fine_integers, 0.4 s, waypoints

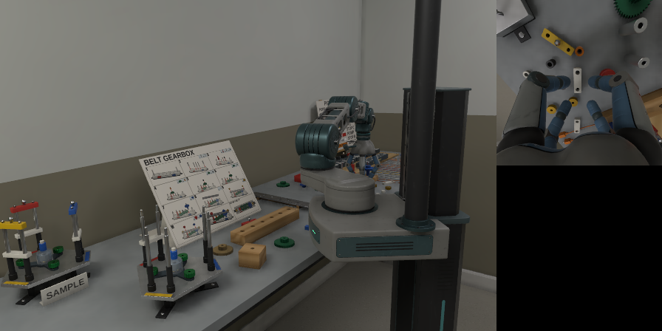R -152 -612 64, 0 0 -100, -31 -95 0, 50, tips 0 -35 158, 35 0 158, 0 34 158, -34 0 158. Base. Camera 330 1054 492, 1 -98 -22, -100 -1 -4
-15215,-61235,6414,-31010,4980,6,4984,0,-3452,15782,3480,0,15785,0,3431,15762,-3450,0,15756,0,0,0

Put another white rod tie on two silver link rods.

-15168,-61280,1774,-31070,4993,91,4948,0,-3458,15779,3493,0,15780,0,3405,15757,-3504,0,15750,12,-1,-2
